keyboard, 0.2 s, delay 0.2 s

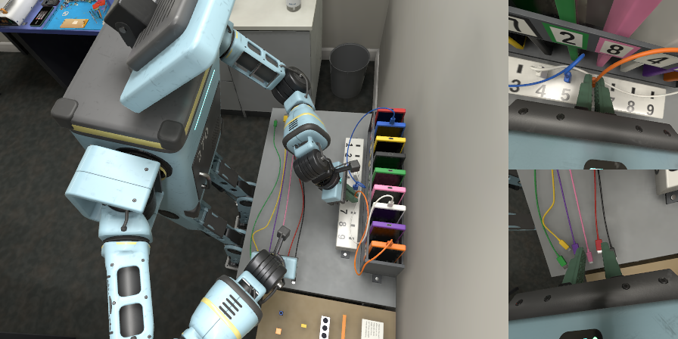R -78 932 223, 8 94 34, 98 -1 -20, 26. L 144 961 408, 58 81 -12, -20 0 -98, 6. Base. Camera 1025, -14 87 48, 99 16 0

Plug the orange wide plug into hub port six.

L> d1 r9 s1 z11
